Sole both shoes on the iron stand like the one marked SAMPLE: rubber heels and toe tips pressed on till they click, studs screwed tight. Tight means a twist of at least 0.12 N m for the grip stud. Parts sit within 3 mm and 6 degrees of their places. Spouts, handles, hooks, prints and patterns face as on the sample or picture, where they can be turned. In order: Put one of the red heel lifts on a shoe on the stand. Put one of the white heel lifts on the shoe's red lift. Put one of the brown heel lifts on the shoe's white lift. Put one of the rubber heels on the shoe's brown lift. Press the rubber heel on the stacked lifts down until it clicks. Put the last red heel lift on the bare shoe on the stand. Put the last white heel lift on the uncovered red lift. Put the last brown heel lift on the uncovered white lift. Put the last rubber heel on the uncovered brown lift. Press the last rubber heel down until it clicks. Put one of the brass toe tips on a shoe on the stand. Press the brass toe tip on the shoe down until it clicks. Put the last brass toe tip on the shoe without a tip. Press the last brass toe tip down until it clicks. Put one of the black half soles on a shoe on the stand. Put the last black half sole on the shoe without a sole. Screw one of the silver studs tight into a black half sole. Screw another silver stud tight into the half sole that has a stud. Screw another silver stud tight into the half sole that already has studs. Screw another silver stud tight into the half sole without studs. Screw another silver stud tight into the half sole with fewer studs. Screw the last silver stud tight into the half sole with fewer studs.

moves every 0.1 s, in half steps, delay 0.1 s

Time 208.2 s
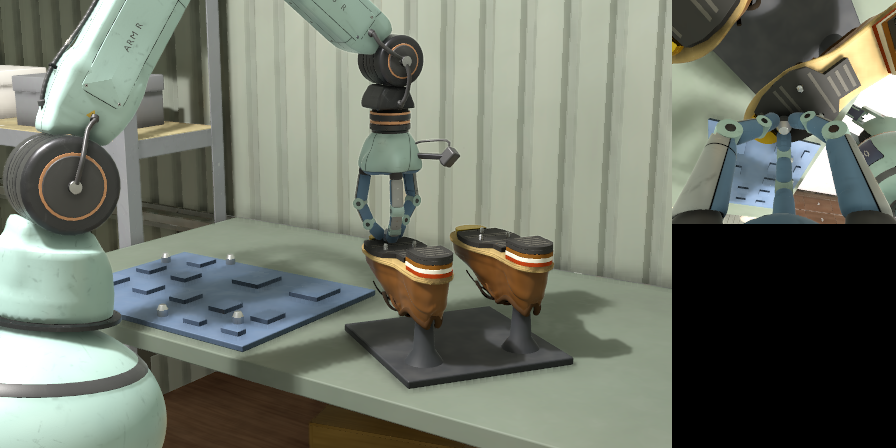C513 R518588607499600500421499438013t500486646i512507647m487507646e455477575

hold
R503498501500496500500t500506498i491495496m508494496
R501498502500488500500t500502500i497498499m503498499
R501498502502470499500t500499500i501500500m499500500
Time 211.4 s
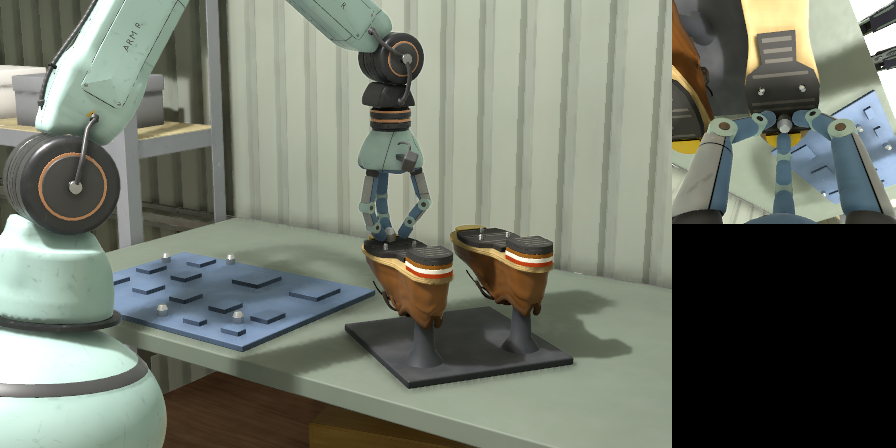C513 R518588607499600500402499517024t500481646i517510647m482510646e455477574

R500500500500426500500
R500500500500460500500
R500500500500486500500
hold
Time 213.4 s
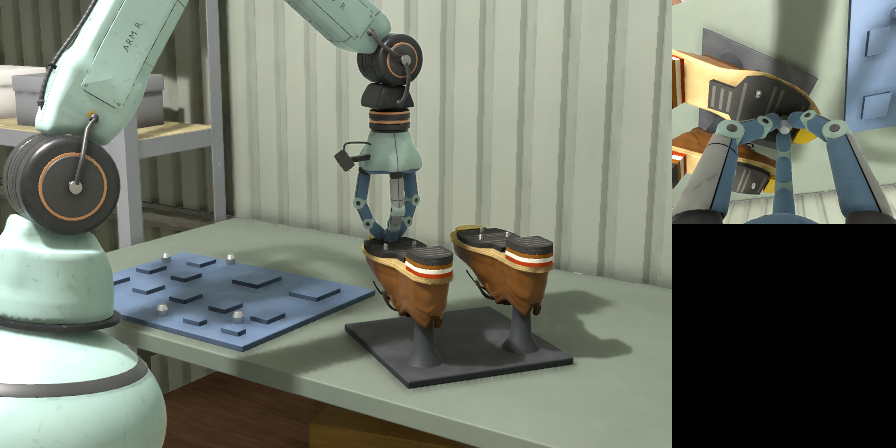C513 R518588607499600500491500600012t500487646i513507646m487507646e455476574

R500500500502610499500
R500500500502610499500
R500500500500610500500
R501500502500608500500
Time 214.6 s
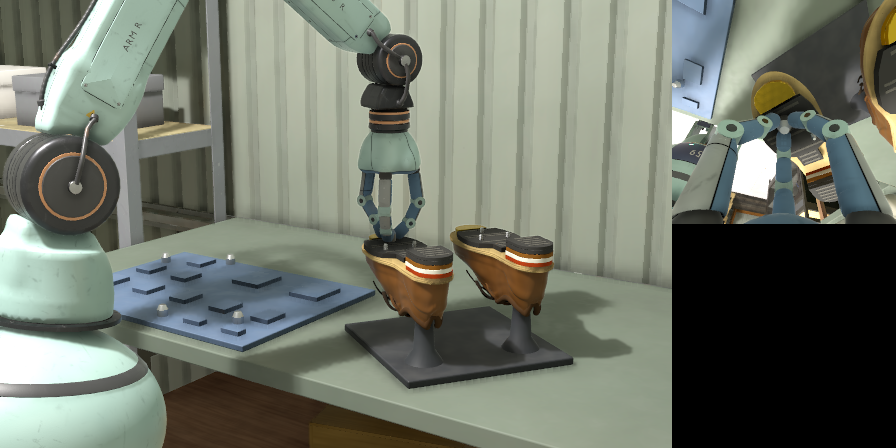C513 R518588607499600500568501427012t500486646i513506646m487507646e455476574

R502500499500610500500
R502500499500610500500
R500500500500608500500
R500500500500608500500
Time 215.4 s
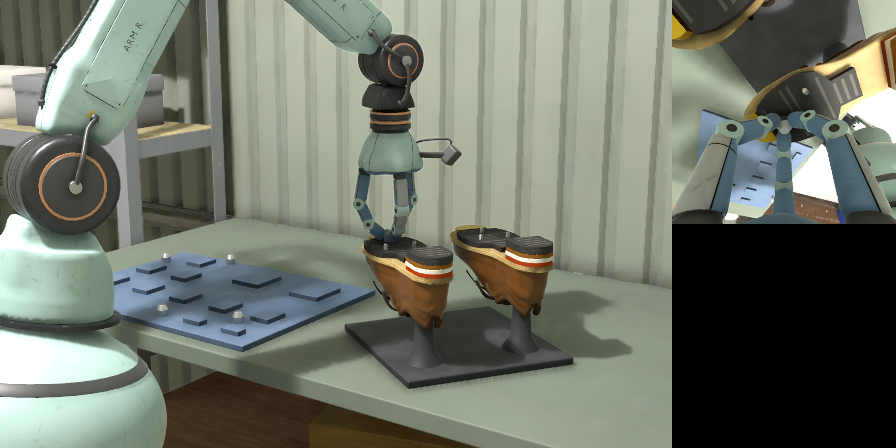C513 R518588607499600500428500431012t500487646i513506646m487507646e455477574

hold
R500500500500502500500t500508496i487496494m511495494
hold
Rt500506497i490497495m508496496
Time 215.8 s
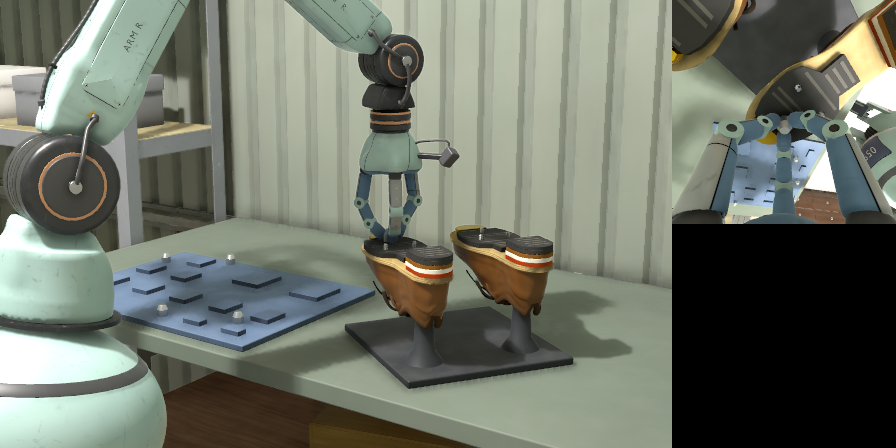C513 R518588607499600500420500441013t500487646i513507646m487507646e455477574

R500500500500494500500t500502499i497498499m503498499
R500498500500488500500t500499500i501500500m499500500
R500498500500472500500t500497500i503501500m498502500
R500498500499450498500t500496500i503501500m498502500
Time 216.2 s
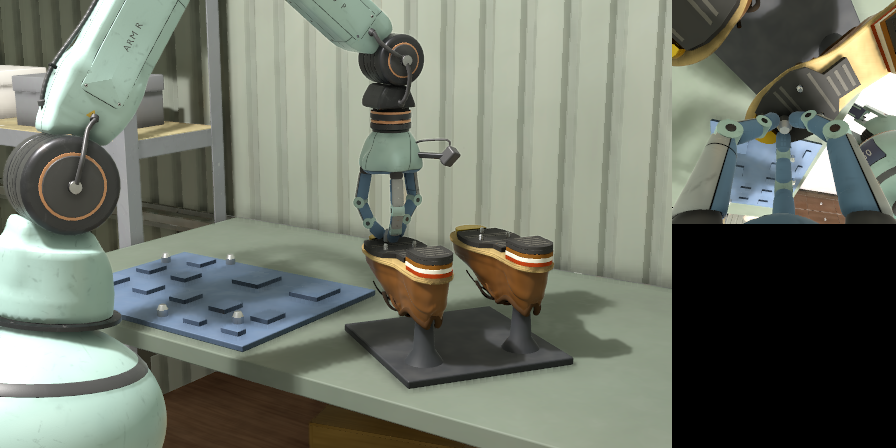C513 R518588607499600500424500435016t500485646i514508647m485508647e455477574

R498498501500424500500
R498498501500402500500i502501500
R500500500500392500500t500499500
R500498500500392500500t500499500i501501500
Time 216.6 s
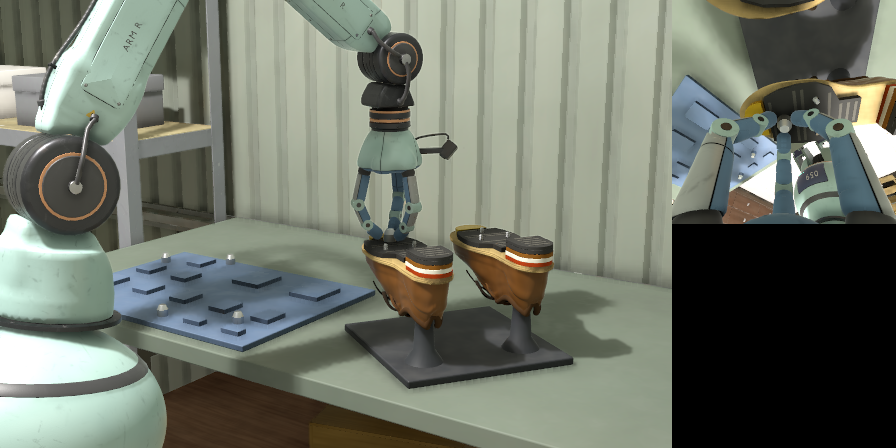C513 R518588607499600500477500403021t500482646i517509647m484509647e455476574

R500498500500392500500t500499500m499501500
R500498500500390500500t500499500
R499500498500390500500i500501500
R499500498500392500500
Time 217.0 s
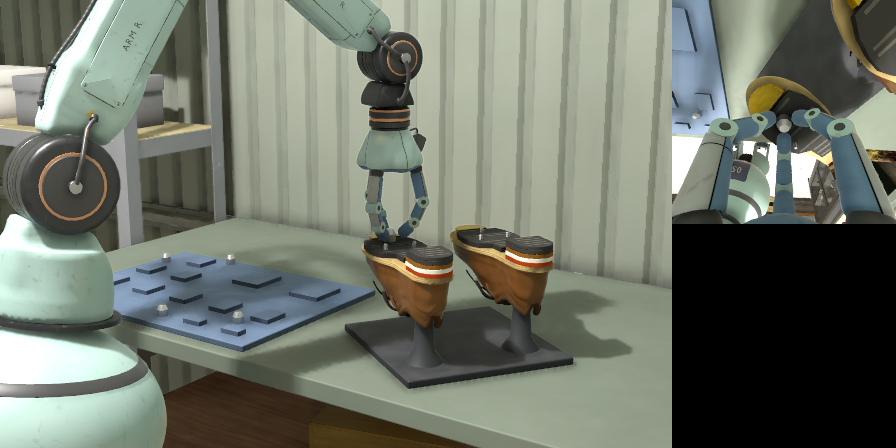C513 R518587607499600500557501418023t500481646i517509647m483510647e455476574

R500500500498392501500
R500500500498390501500
R500500500500392500500
R500500500500392500500
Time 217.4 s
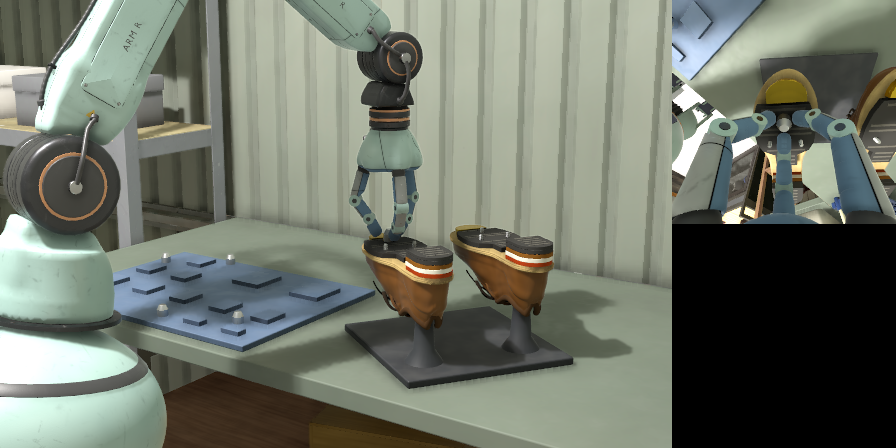C513 R518587607499600500599501486024t500480646i517510647m483510647e455476574

R500500500500390500500
R500500500500392500500
R502500499500392500500
R502500499498392501500
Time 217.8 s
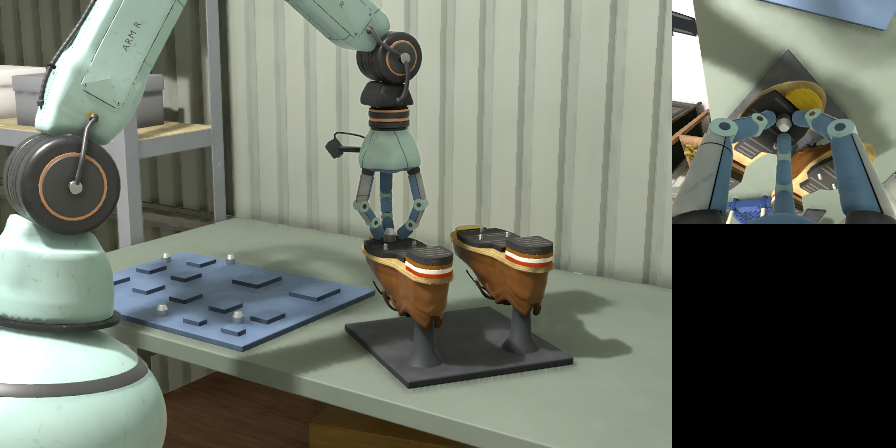C513 R518587607500600500577500564024t500480646i517510647m483510647e454476574

R500500500498392501500
R500500500500390500500
R500500500500392500500
R500502500500392500500
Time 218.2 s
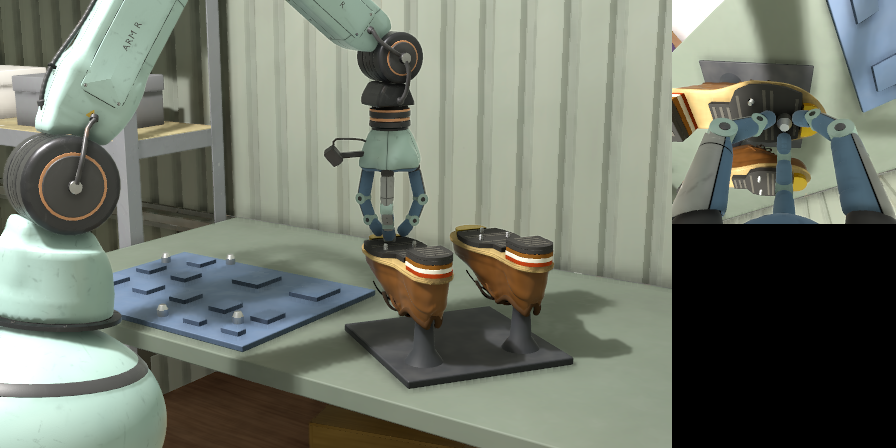C513 R518587607500600500505500600024t500480646i517510647m483510647e455476574

R500502500500390500500
R500502500500392500500
R500500500500392500500
R500500500498390501500
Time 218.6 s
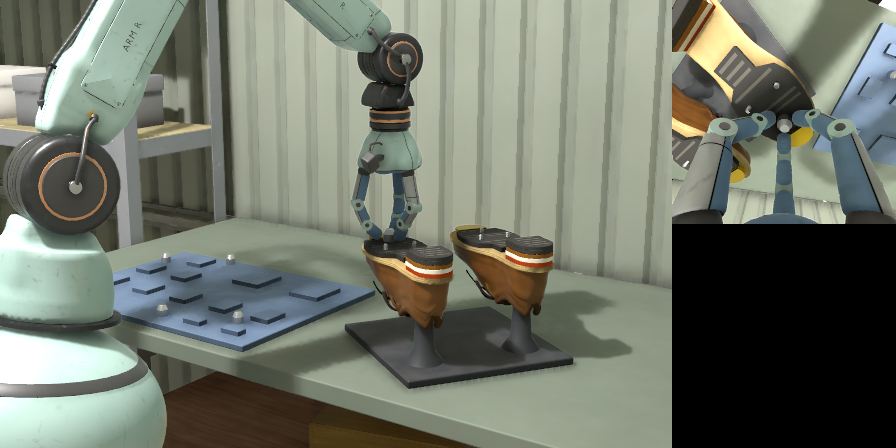C513 R518588607499600500430499571024t500480646i517510647m483510647e455476574

R500500500500392500500
R501502502500392500500
R500502500500406500500
R500502500500428500500
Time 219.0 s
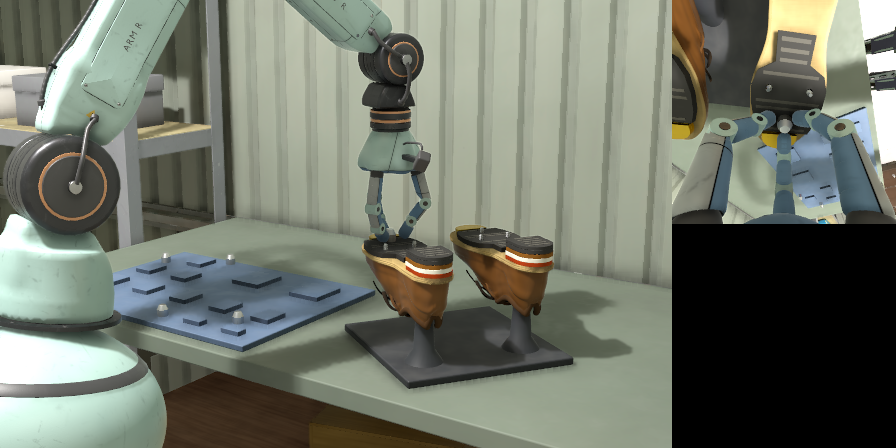C513 R518588607499600500400499498024t500480646i517510647m483510647e455477574

R500500500500460500500
R500500500500486500500
hold
hold
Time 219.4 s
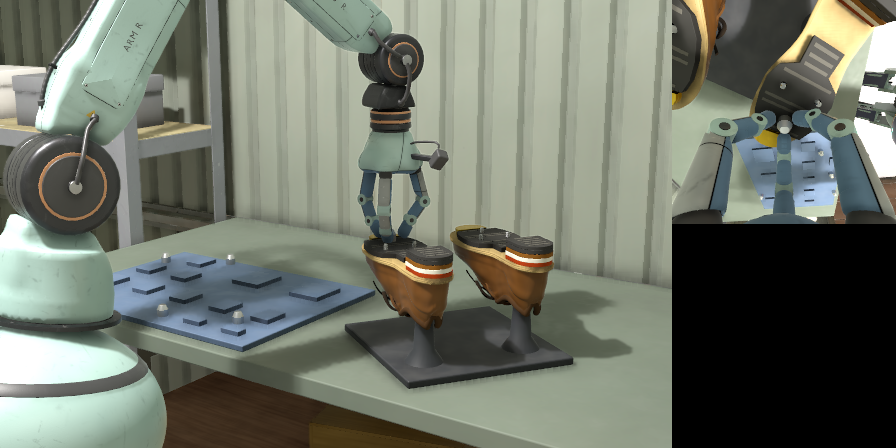C513 R518588607499600500404499472024t500480646i517510647m483510647e455477574

R500500500500504500500t500504500i495497500m504497500
R500500500500508500500
R500500500500512500500t500504500m504497500
R500500500500514500500t500504501i495497500m505497500
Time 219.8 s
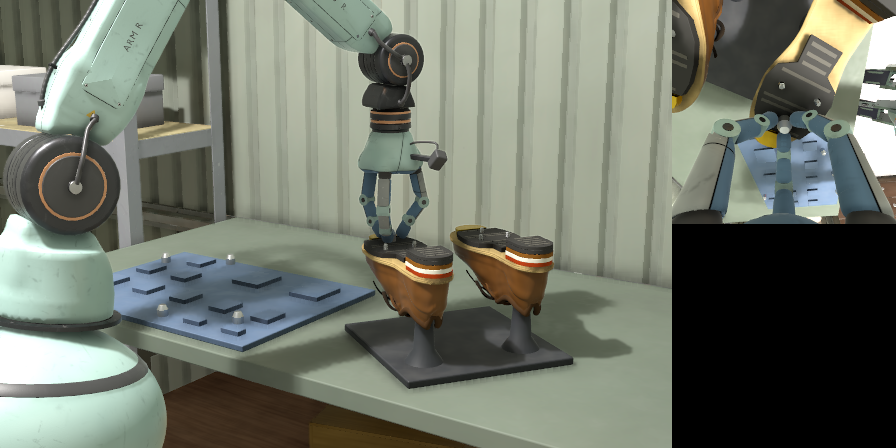C513 R518588607499600500403499476017t500484646i514508647m485508647e455477574

R500500500500528500500t500504500i499500499m501500499
R500500500500546500500t500502498i495497497m505498497
R500502500500572500500t500507496i488494493m511494494
R500502500500592500500t500511493i482490489m516490490
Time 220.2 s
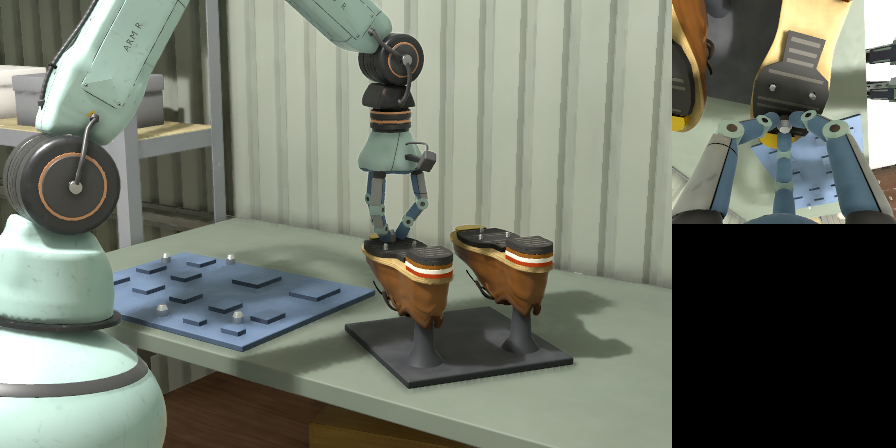C513 R518588607499600500400499504015t500485646i514507647m486508647e455477574

R500500500500600500500t500512494m516490490
R500500500500602500500
R500500500500602500500m516491491
R500500500500602500500
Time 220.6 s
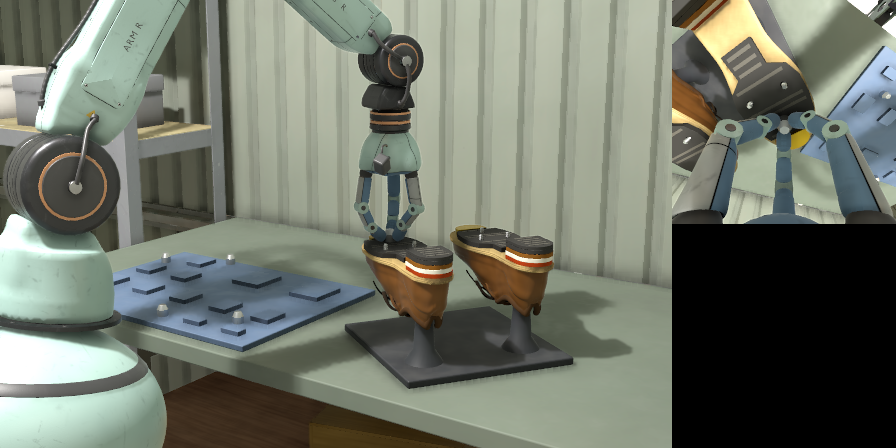C513 R518588607499600500431499572012t500486646i513507646m487507646e455477574

R500500500500602500500
R500500500500602500500
R500500500500604500500
R500500500500602500500
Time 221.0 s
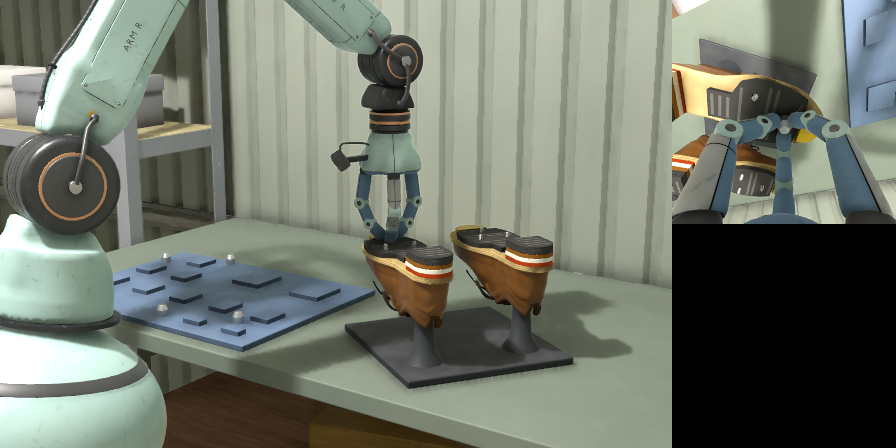C513 R518588607499600500502500600012t500486646i513507646m487507646e455477574

R500500500500602500500
R500500500500602500500
R500500500500604500500
R500500500500604500500
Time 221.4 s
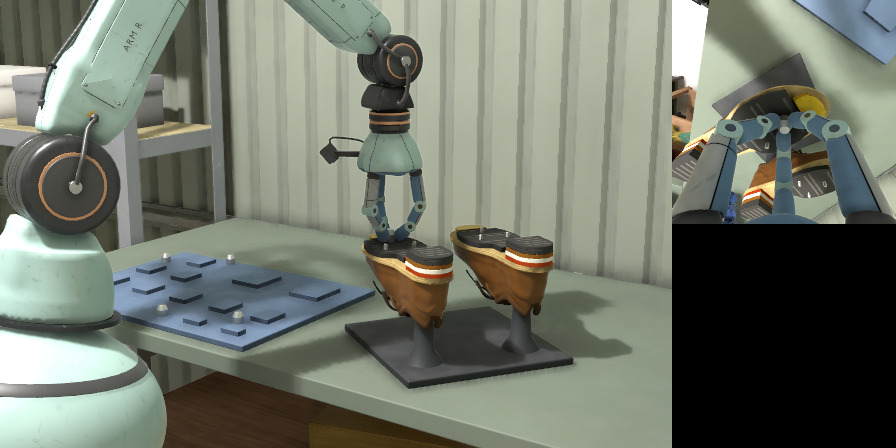C513 R518588607499600500571501570012t500486646i513507646m487507646e455477574

R500500500500602500500
R500500500500602500500
R500500500500604500500
R500500500500604500500
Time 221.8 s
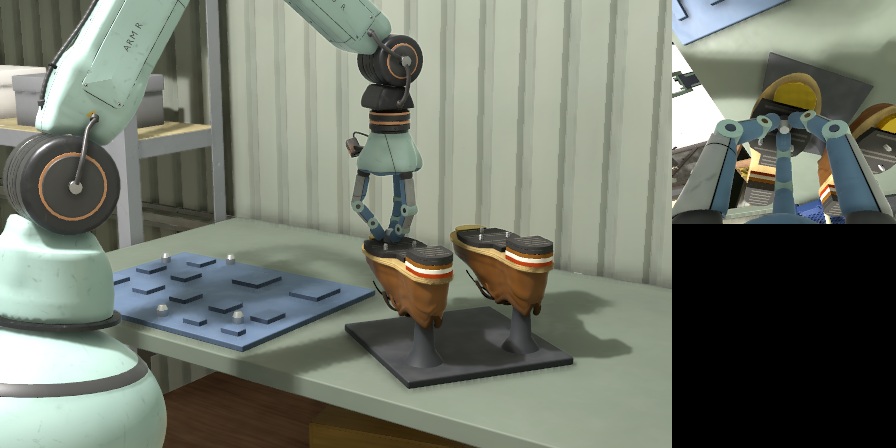C513 R518588607499600500600501499012t500486646i513507646m487507646e455477575

R501500502499602498500
R501500502499600498500
R500500500502586499500
R500500500502570499500
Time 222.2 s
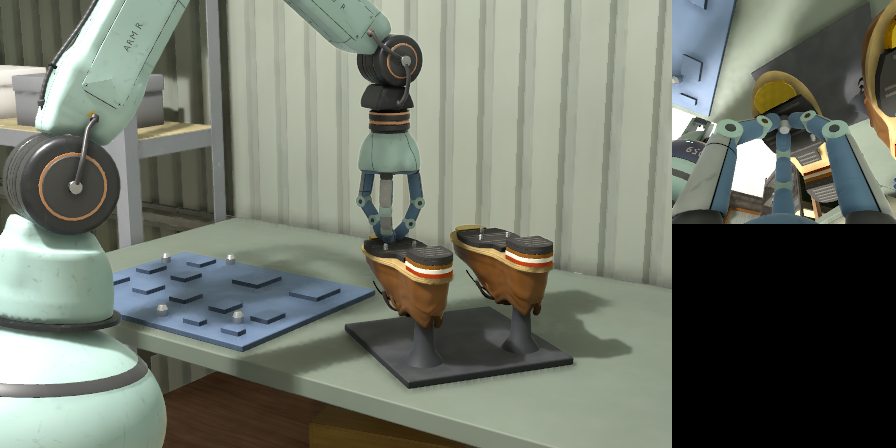C513 R518588607499600500572500430012t500486646i512507646m487507646e455477575

R500500500500540500500
hold
hold
R500500500500524500500m516493491
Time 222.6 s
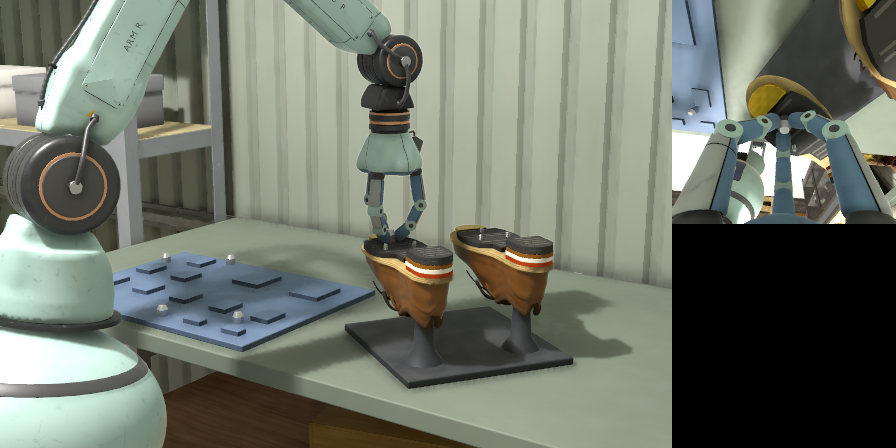C513 R518588607499600500552501415012t500486646i512507646m487506646e455477575

R500500500500552500500
R500500500500570500500
R500500500500582500500
R502500499500588500500
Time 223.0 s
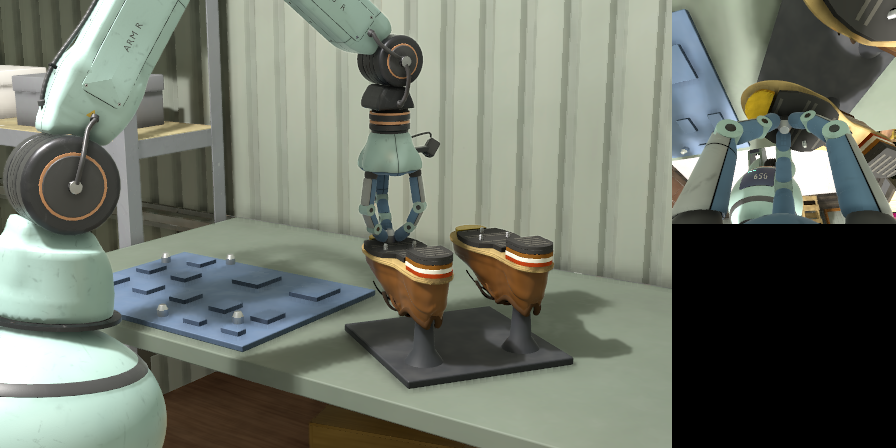C513 R518588607499600500513500401012t500486646i513507646m487507646e455477575

R502500499500592500500
R500500500499592498500
R500500500499588498500
R502500499500576500500
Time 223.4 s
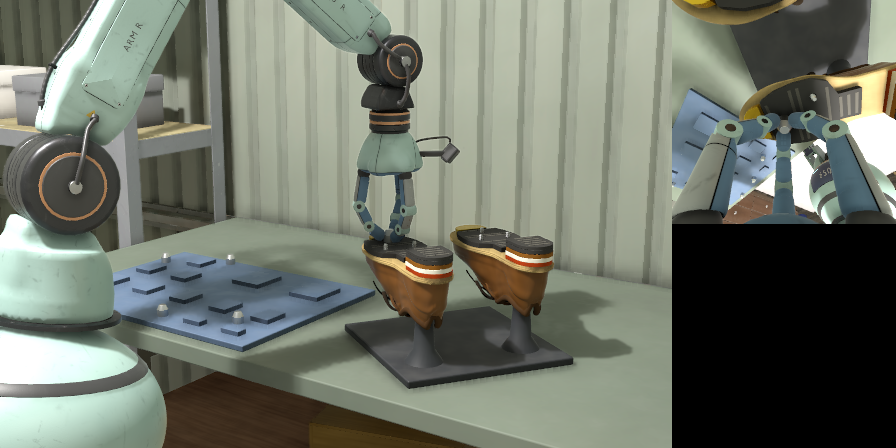C513 R518589607499600500447500415012t500486646i513507646m487507646e455477575

R502500499500562500500
R500500500500534500500
hold
hold
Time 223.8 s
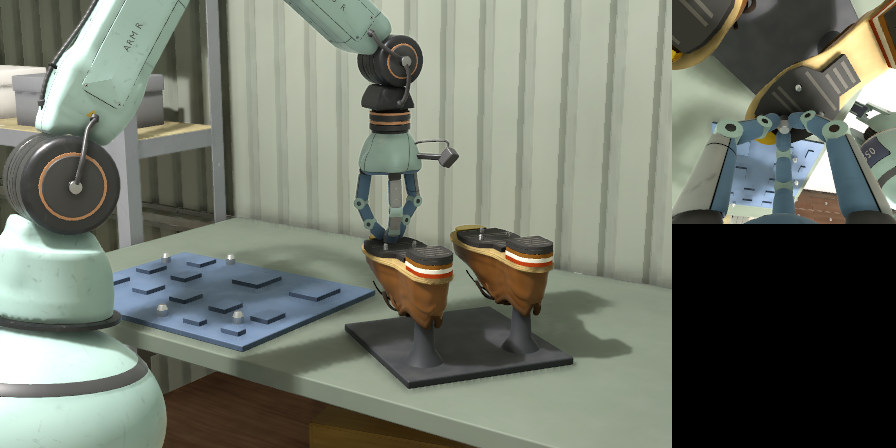C513 R518589607499600500420499440012t500486646i513507646m487507646e455477575

R500500500500496500500t500508496i487493493m512495494
R500498500500488500500t500503499i495497498m504498498
R500498500500470500500t500499500i501500500m499501500
R500498500500450500500t500497500i503501500m497502500
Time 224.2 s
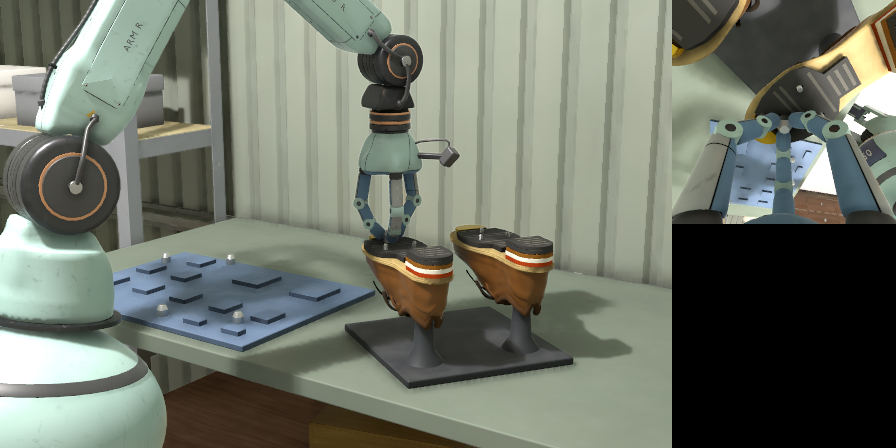C513 R518588607499600500424500435014t500486646i513508647m486507646e455477575

R500498500500424500500t500497500i503501500
R500498500500402500500
R500498500500392500500i502501500m499501500
R500498500500390500500t500498500m499501500
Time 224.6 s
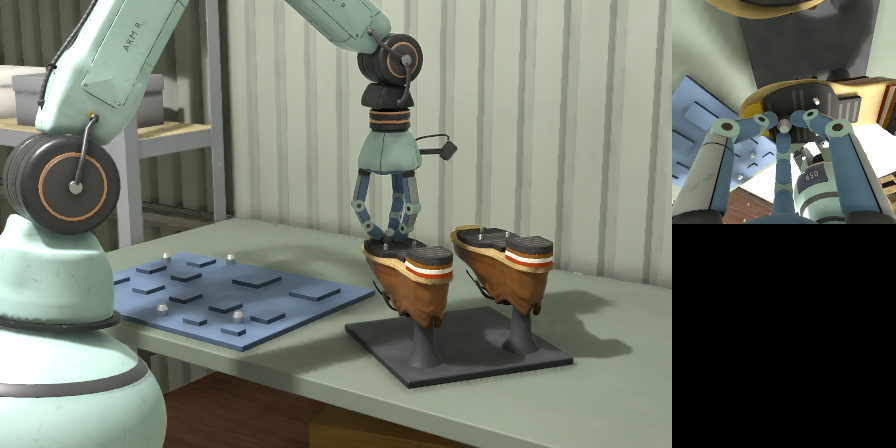C513 R518588607499600500477500403020t500483646i516509647m484508646e455477574

R500498500500392500500
R500500500500390500500m499501500
R500500500500390500500
R499500498498390501500
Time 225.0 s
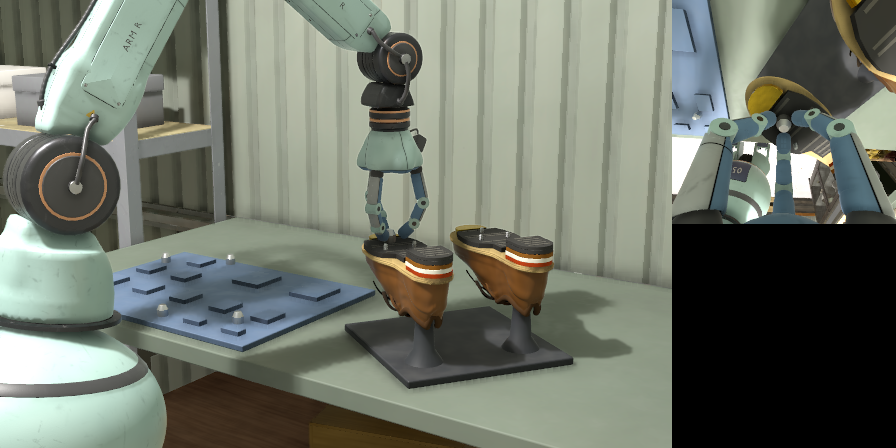C513 R518588607500600500556500417022t500481646i517509647m483509646e455476574

R499500498498390501500t500499501i500501500
R500500500500392500500
R500500500500392500500
R500500500500392500500
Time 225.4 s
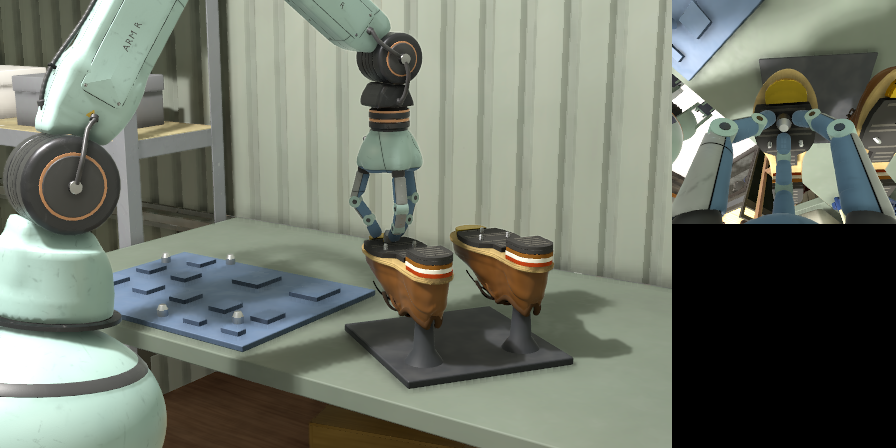C513 R518588607500600500599500486024t500480647i517510647m483510646e455476574

R500500500500390500500
R500500500498392501500
R500500500498392501500
R500500500500392500500
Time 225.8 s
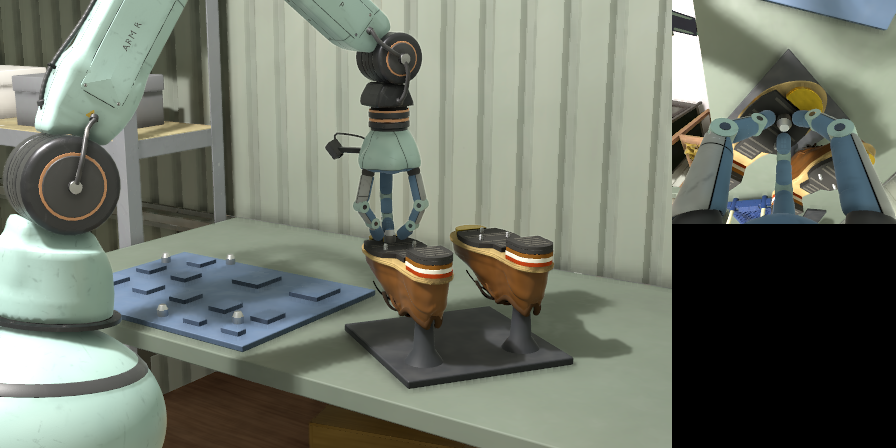C513 R518588607500600500577500564024t500480647i517510647m483510646e455476574

R500500500500392500500
R502500499498390501500
R502500499498390501500
R500502500500390500500
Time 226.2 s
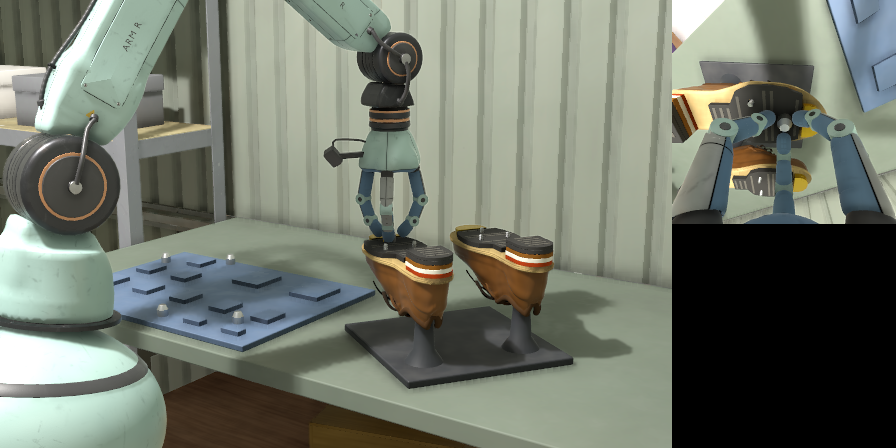C513 R518588607499600500505500600024t500480647i517510647m483510646e455476574

R500502500500390500500
R500500500500390500500
R500500500500390500500
R500502500500392500500
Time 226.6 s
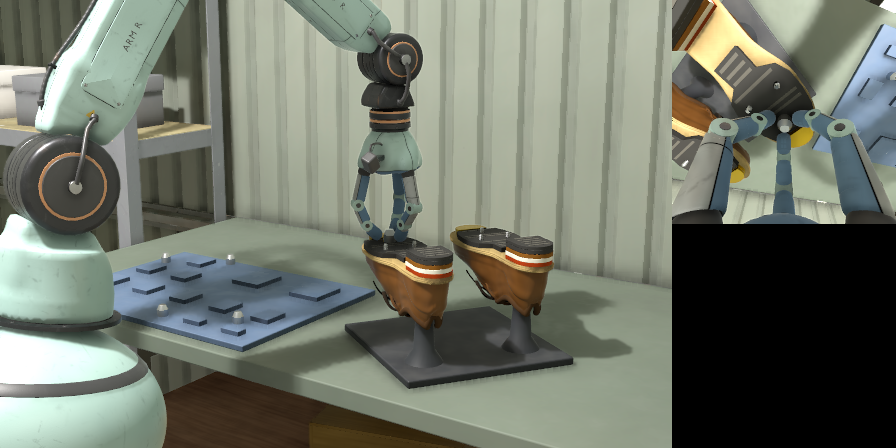C513 R518588607500600500429499571024t500480647i517510647m483510646e455476574

R501502502500392500500
R501500502500394500500
R500500500500408500500
R500502500500428500500
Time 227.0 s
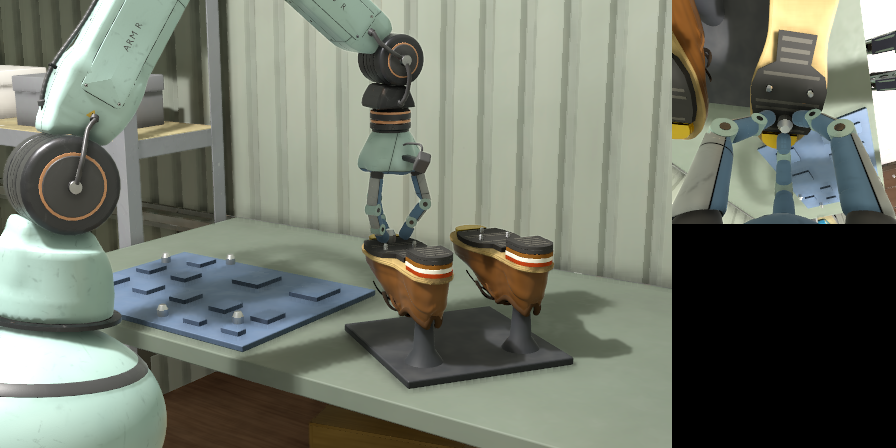C513 R518588607499600500400499498024t500480647i517510647m483510646e455477574

R500502500500458500500
hold
hold
hold
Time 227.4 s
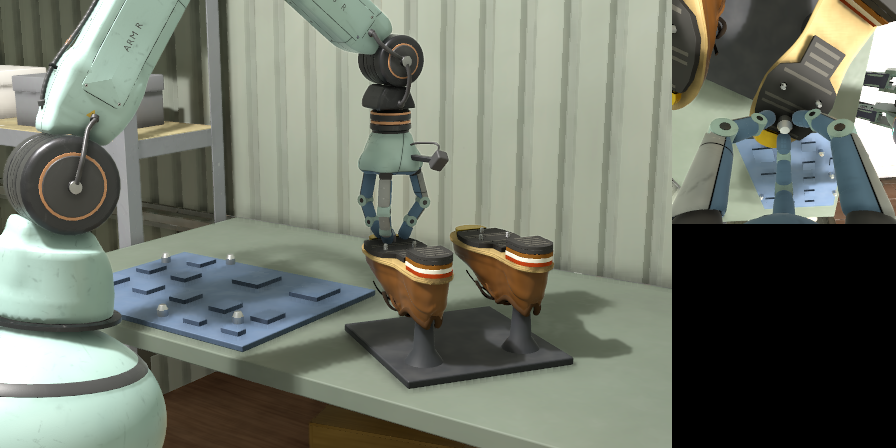C513 R518588607499600500404499472024t500480647i517510647m483510646e455477574

R500500500500504500500t500506500i495497500m504498501
R500500500500508500500
R500500500500512500500t500506500i495497500m504498500
R500500500500514500500t500506499i499499499m506497499
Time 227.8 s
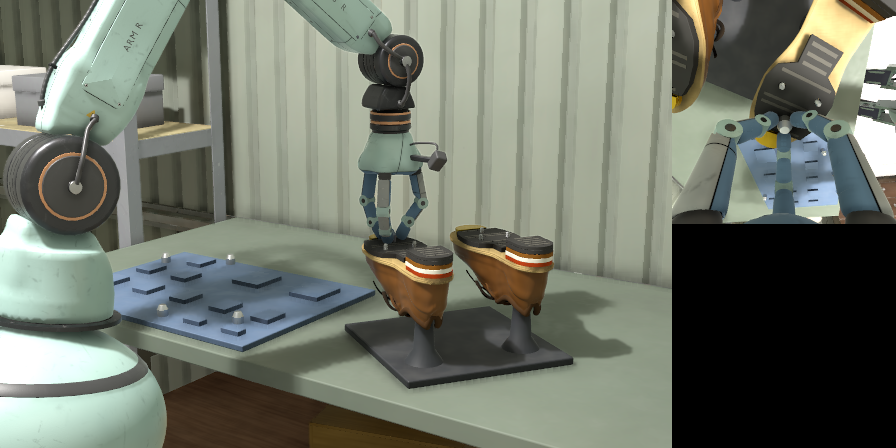C513 R518588607499600500403499476017t500485647i514508647m485508647e455477574

R500500500500528500500t500503499i496497498m505497498
R500500500500550500500t500508496i489494494m511494494
R500500500500576500500t500511494i483491491m515490491
R500500500500596500500t500510494i485493492m513492492
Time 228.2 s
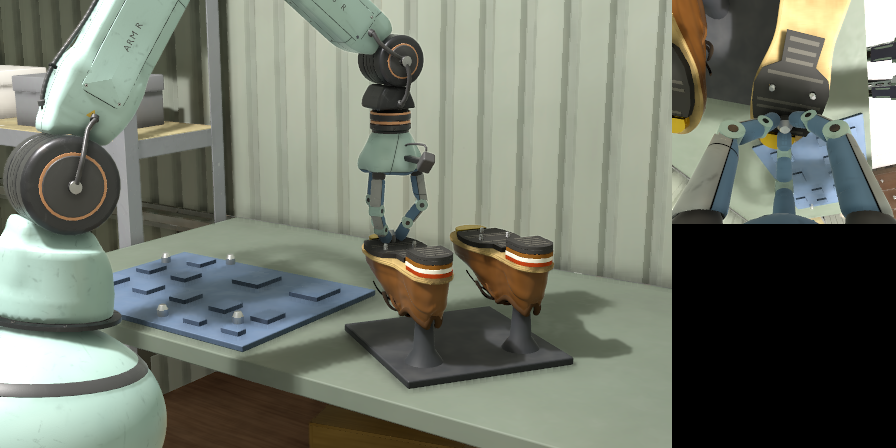C513 R518588607499600500400499506013t500486647i514507647m487508647e455477574

R499500498500604500500t500511494i484492491m514491492
R500500500500606500500t500512494i482491490m515491491
R500500500500608500500i481492489m515490490
R500498500500608500500t500512494
